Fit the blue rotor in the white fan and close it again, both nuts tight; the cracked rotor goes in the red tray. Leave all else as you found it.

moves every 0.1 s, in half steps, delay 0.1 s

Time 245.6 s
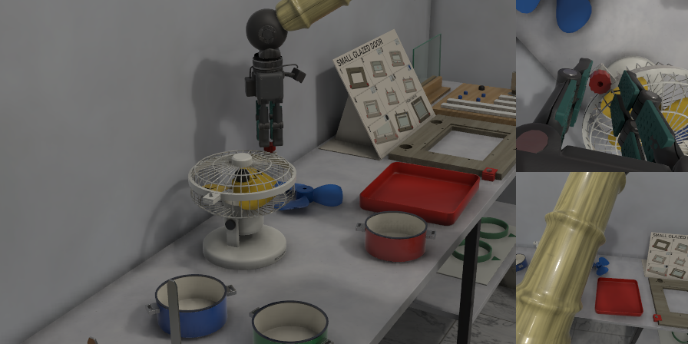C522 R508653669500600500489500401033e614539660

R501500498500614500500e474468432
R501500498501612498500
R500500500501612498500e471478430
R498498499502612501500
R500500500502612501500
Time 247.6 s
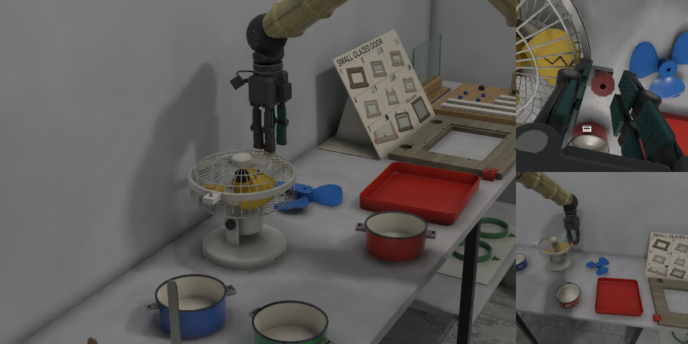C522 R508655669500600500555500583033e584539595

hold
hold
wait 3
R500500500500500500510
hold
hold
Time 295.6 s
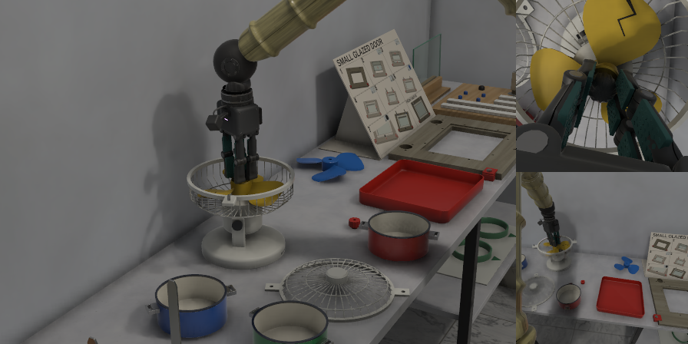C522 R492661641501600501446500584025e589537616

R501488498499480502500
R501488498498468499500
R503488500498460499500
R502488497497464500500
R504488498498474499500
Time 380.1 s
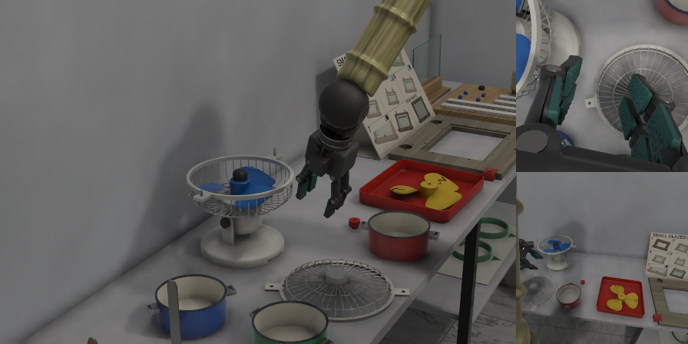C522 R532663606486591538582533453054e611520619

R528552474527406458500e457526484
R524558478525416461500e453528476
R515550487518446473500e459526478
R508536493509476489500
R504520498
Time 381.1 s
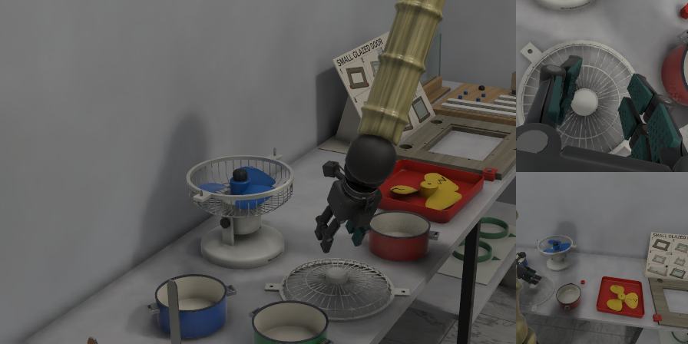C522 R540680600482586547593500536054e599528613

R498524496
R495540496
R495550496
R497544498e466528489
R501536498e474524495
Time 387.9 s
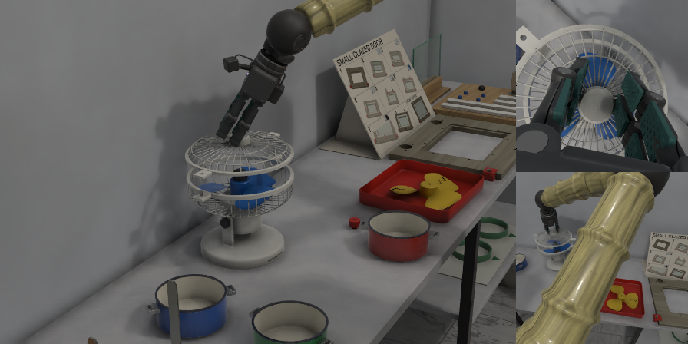C522 R489641642450586505510500600040e623552681

R501536498
R501526498
R500516500
R500518500e496510505
R500524500e495512506
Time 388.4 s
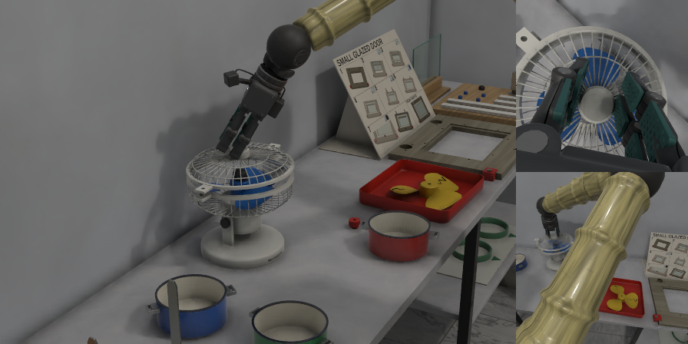C522 R489647641449586506510499600040e621553680

R500532500e494512505
R500534500
hold
R499534502
hold
hold
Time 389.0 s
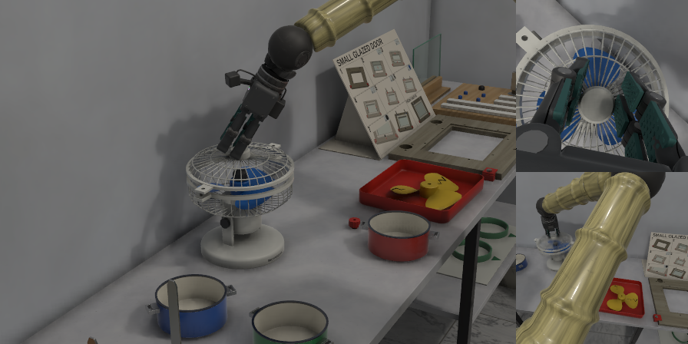C522 R489647641449586506509498600040e622554680

R498518503496502499500
R498506503493500499500
R498504503494498501500
R498506503
hold
R496506499
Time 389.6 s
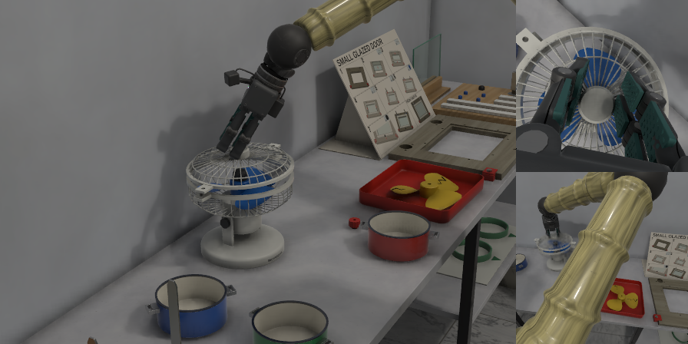C522 R489647642449586504509501600040e622555682

R497506498
R498506496500502500500
R501506493500504500500
R504506495500506500500
R504506501
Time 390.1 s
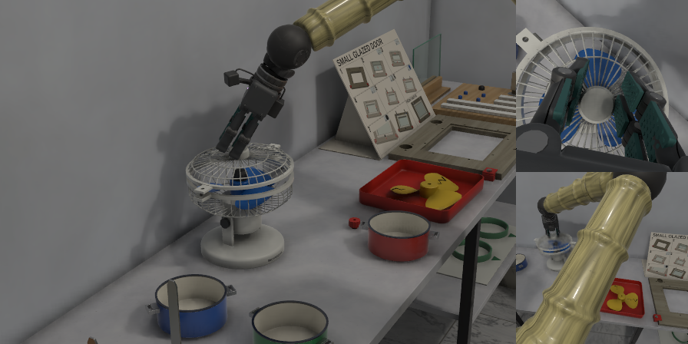C522 R489647641449586505510501599040e622554681

R504506505
R502506507498498499500
R501506506
R498502503
R497502498
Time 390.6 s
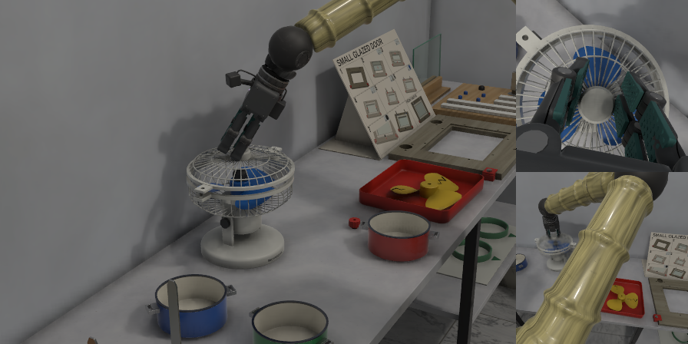C522 R489648642449586503511502599040e622555682

R497510498
R498518499
R497518498e493510502
R498510496e496510505
hold
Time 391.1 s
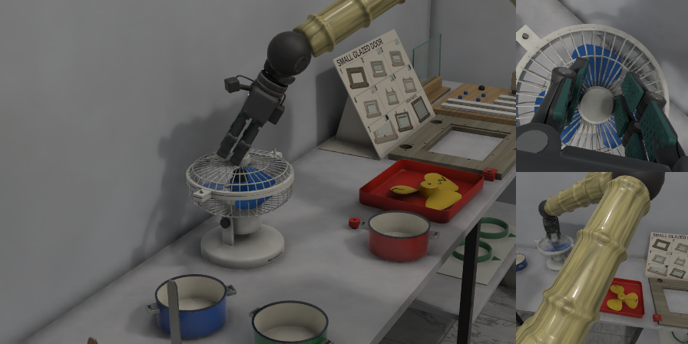C522 R489651642449586504511501599040e621556681

hold
R501506498500498500500
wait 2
R501502498
R501500498500498500513
R500498497
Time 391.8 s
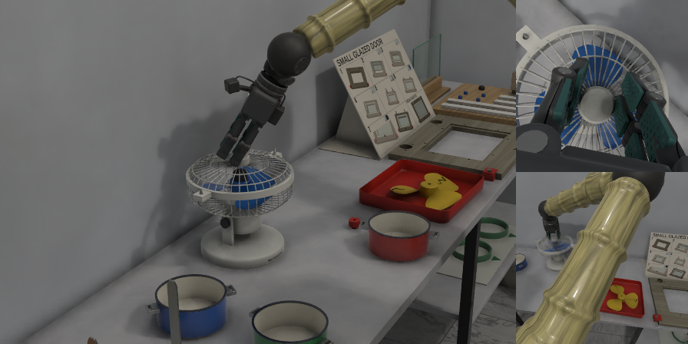C522 R489651642449586504511501599040e621556682

hold
hold
R502498501
R502484501
R504468501500500500490
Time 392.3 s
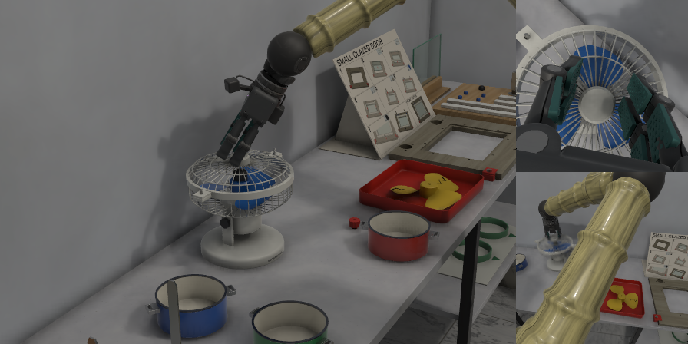C522 R489649642449586504510501600053e622555682

R516448505498502499500
R536438513496504495500
R567454524494508488500e560492527
R590482534493512482500e569500535
R601508540493514479500e570506537
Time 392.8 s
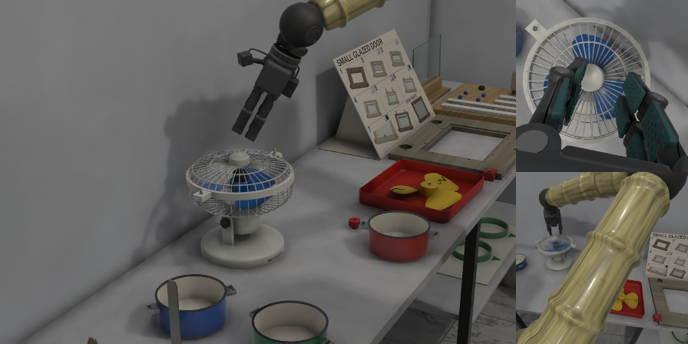C522 R500638646454589503515504599043e631552685

R602526538493514479500
R600540537494514478500
R597546535494514478500
R591554535494514478500e547524531
R590562537494514478500e542530530
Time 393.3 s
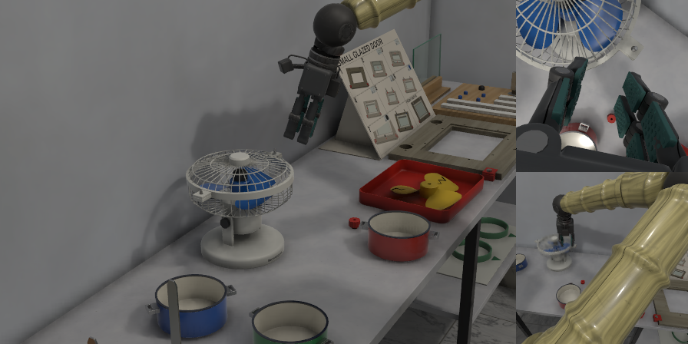C522 R527647656472596502528506596043e649555694

R585570533494516478500e536528525
R581576530496516479500e524526521
R572584525499514479500e509524517
R564590522499514479500e497524513
R549594518498514480500e483526509
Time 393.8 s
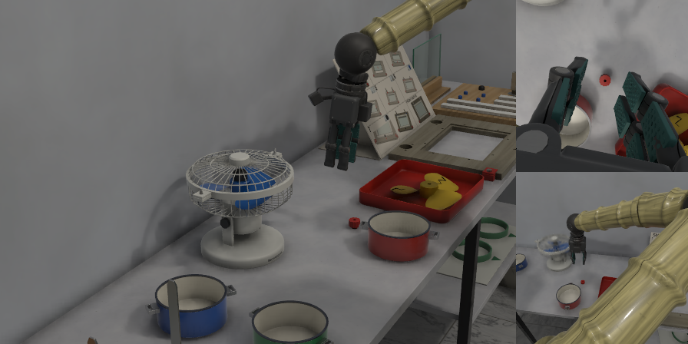C522 R548667664490600501542503591043e658562701

R533588513499510484500e472524506
R518568506500506490500
R509544502
R503520500
R500504497
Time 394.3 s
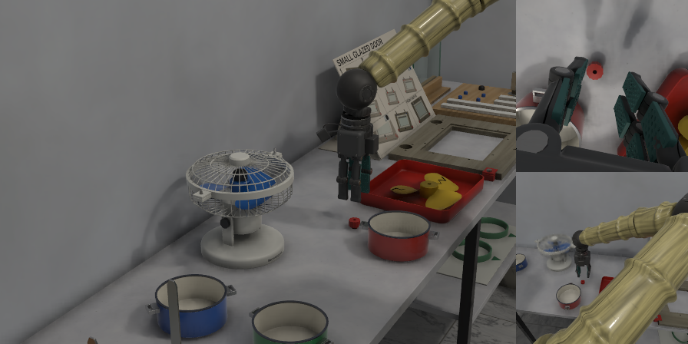C522 R555686667500600500548500588043e653568703

hold
hold
R500508497
R500520497
R500534497
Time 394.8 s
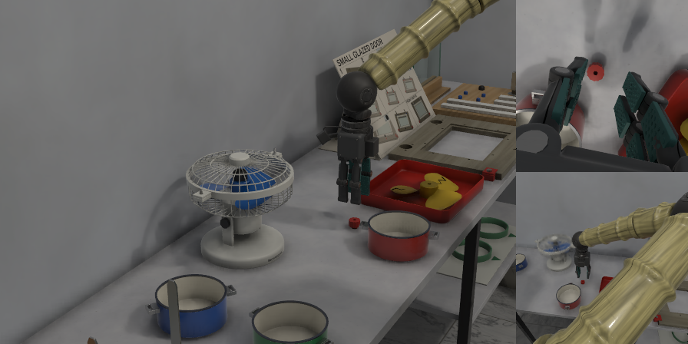C522 R555687667500600500548500588043e652568703

R500542497
R500542497e479518504
R498536499e484518505
R500528500
R500520500
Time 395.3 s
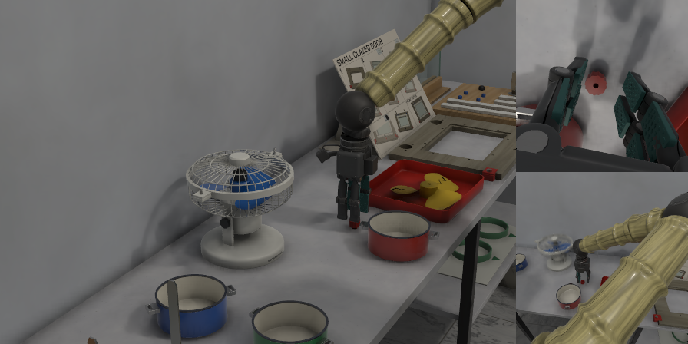C522 R555698666500600500548499588043e647572703

R501510498
hold
hold
R500500500500500500468
hold
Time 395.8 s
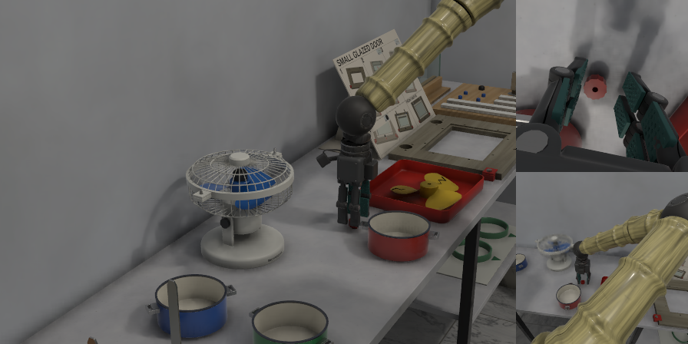C522 R555700666500600500548500588043e645573703

hold
hold
R500496497
R500484497
R500472500
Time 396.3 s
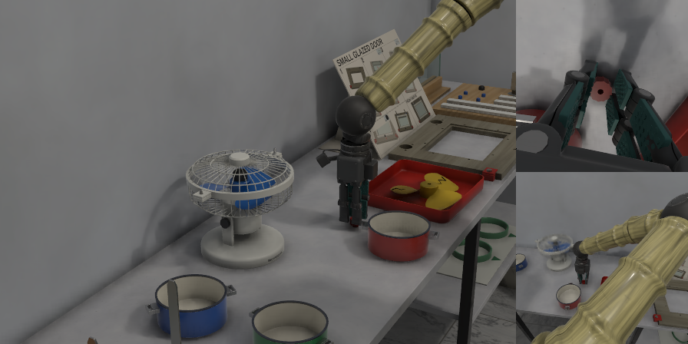C522 R555700666500600500548500588022e645573703

R500466500
R501466498
R500480497
R498494499
hold
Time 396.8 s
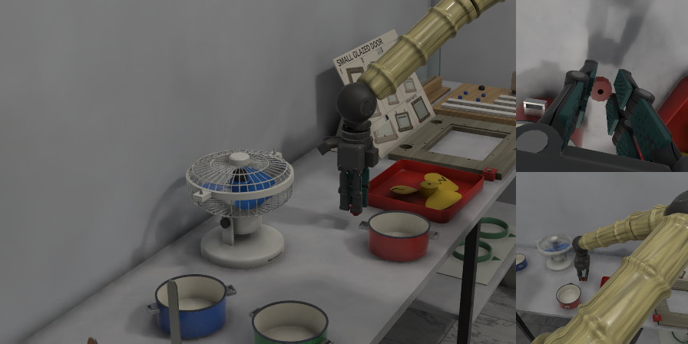C522 R555693666500600500548500588022e649570703

hold
R501510498e498510503
R501520498
R500528500
R498528499
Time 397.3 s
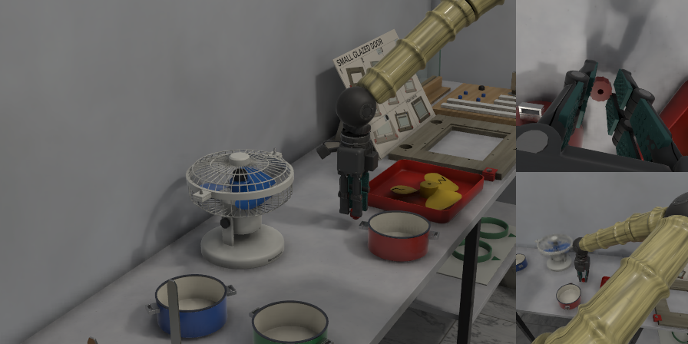C522 R555696666500600500548500588022e648571703

R501522498
R501514498
R501508498
hold
hold
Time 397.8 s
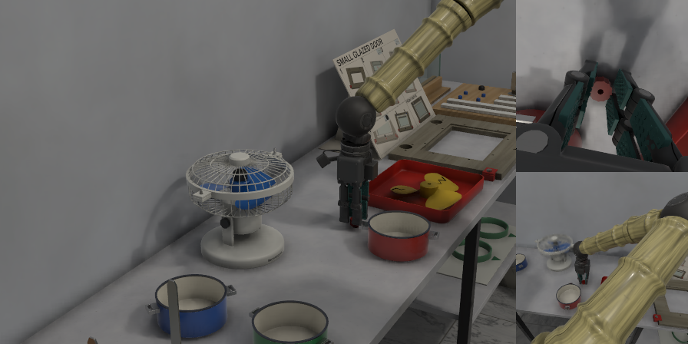C522 R555700666500600500548499588022e645573703

R500498500
R500496500500500500513
hold
hold
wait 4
R502500497
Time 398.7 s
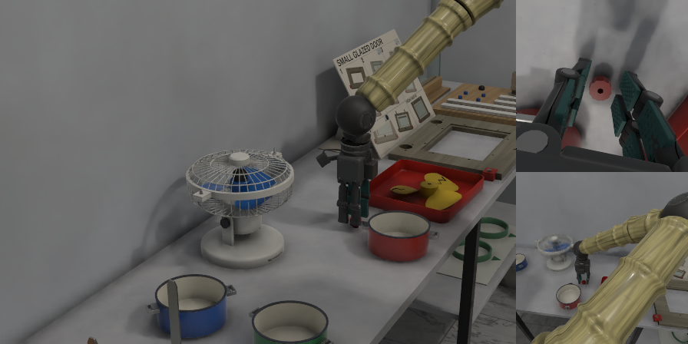C522 R555700666500600500548500588036e645573703

R505500496
R508500496
R508500496
hold
hold
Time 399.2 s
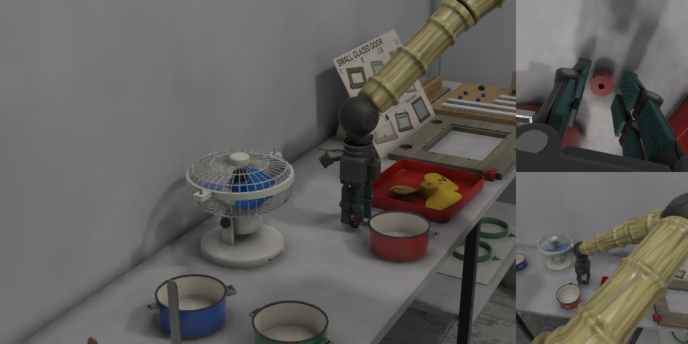C522 R556700666500600500548500588036e646572703

R501498498500500500476
hold
hold
R498500499
R498498499
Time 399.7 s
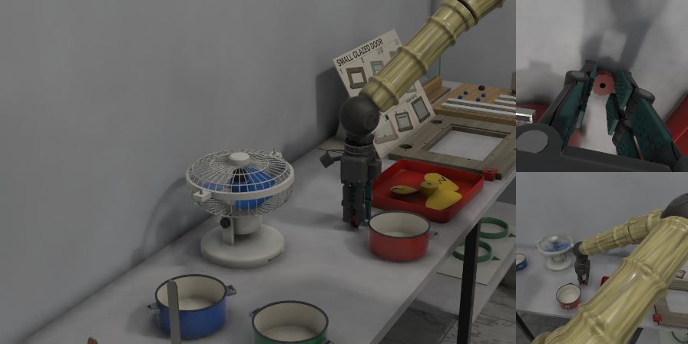C522 R556700666500600500548500588022e646572703

R500486500e509500502
R500472500e516496502
R501464498e517490501
R500466497e514488498
R498480499
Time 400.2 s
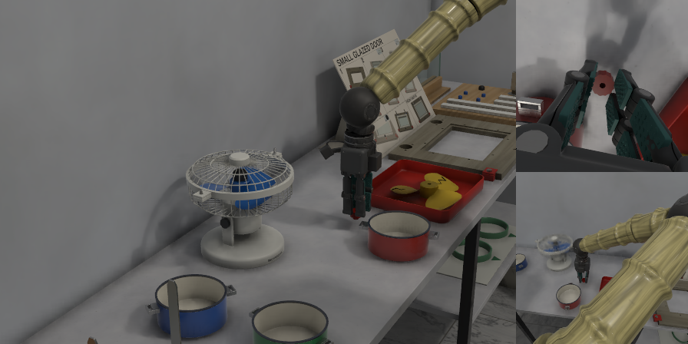C522 R557694666500600500548500588022e649571703

hold
R500500500
hold
R501498498
R498486499
R494470498500502500500
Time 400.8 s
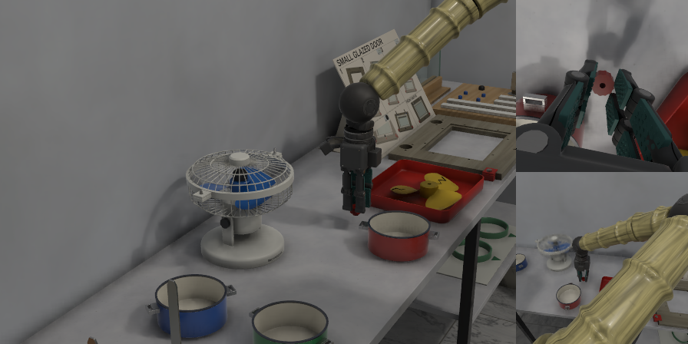C522 R556692666500600500548500588022e650570703

R481446498500504500500
R466424499500504500500e500474487
R453414499501506498500e489472481
R443416502501506498500
R434418500500506500500
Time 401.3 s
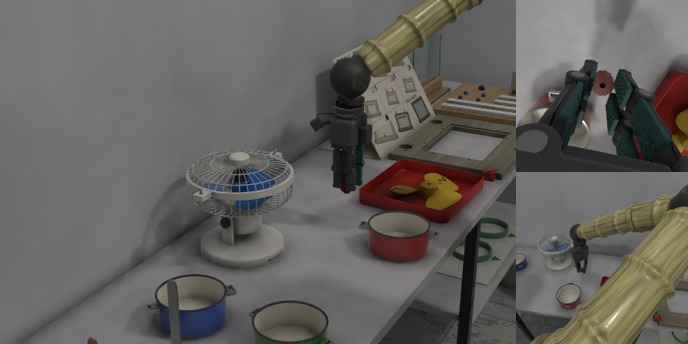C522 R550677666500600500551499586022e651564700

R432418500500508500500
R432424500500508500500
R426424501500506500500e458480473
R423428501502506501500e454484472
R423432501502506501500
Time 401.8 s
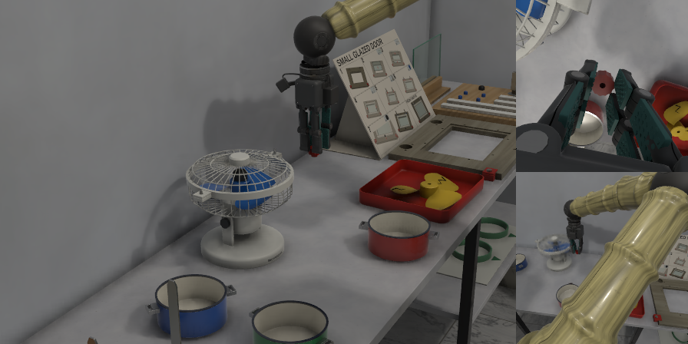C522 R531655666501600500556499583022e640557692

R427440499500506500500
R433450499500506500500
R447470500
R467490500
R486498499500500503500
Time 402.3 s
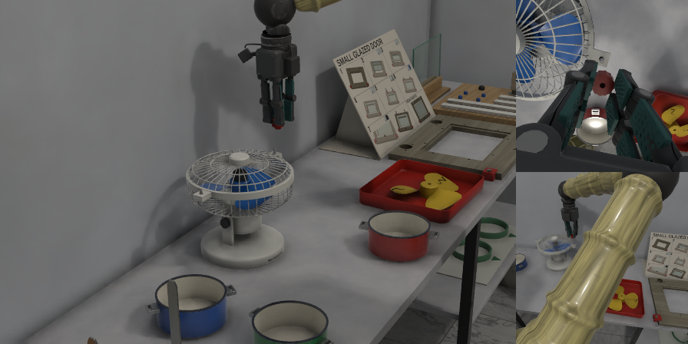C522 R511640667501600500560499580022e626554683

hold
hold
hold
R500500500
hold
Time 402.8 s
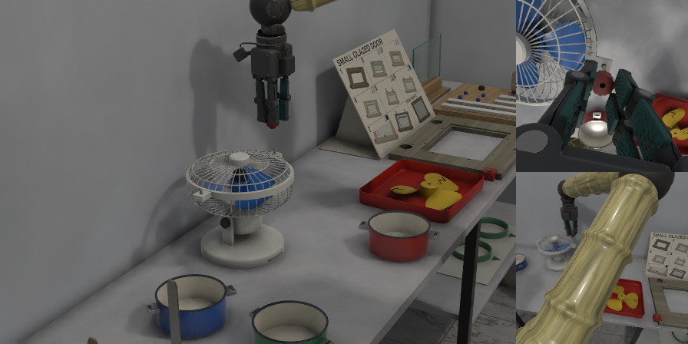C522 R510640667500600500560500580022e626554683

hold
R500500503
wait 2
R501498498
R501498498
R500504497
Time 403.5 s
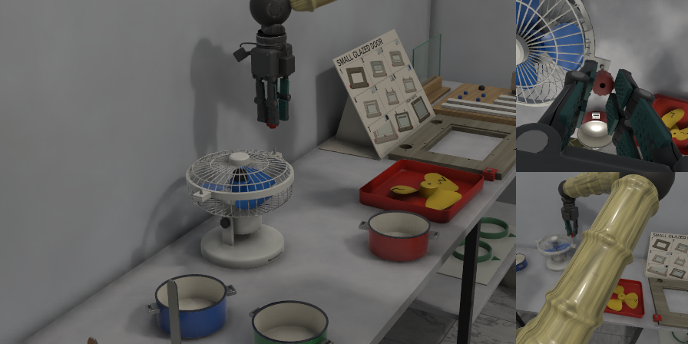C522 R510640667500600500560500580022e626554683

R501516498
R503530500
R503542500
R503542500e494518511
R501532498
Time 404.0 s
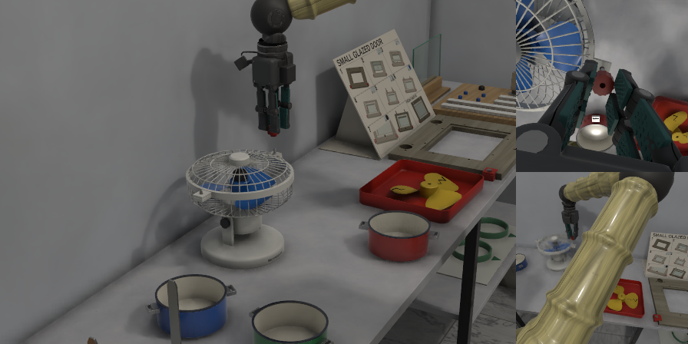C522 R511646667500600500561500580022e625555684

R501520498500488500500
R501512498500466500500
R501508498500452500500
R500504500500452500500
R500502500500456500500
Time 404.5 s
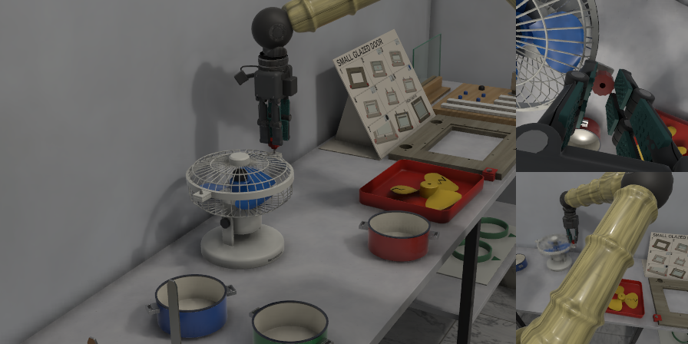C522 R511652667500600500542500591022e624560686

R500502500500464500500
R500502500500476500500e501514511
hold
R500502500500498500500
hold
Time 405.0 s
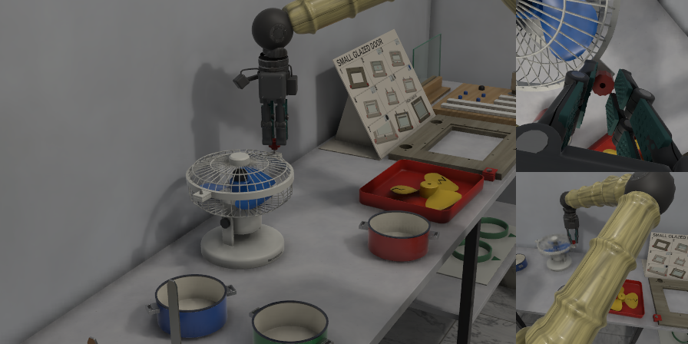C522 R511652667501600500515500599022e625563689

hold
hold
hold
R500498497
hold
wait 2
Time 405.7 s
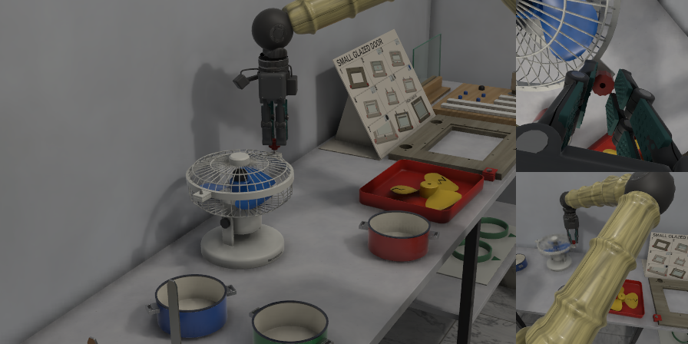C522 R511652667501600501515499599022e625563689

R498506499
R498512499500508500500
R500510497500540500500
R500504497499576502500
R498500496500596503500e494470475
R498500496502604501500
